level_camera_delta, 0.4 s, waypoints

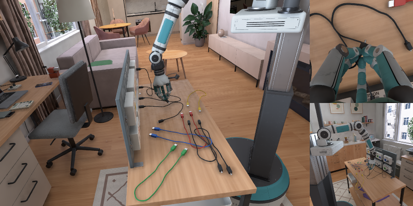R 14 535 1027, 14 99 -9, -90 8 -43, 10, tips 0 -13 146, 11 -4 145, 7 10 145, -7 12 146, -12 -6 146. Base. Camera 1410, -4 48 87, 100 9 0

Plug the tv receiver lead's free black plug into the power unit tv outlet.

R502496494504534504490t500501499i498501499m499500499r501496498l504503498 B500500500
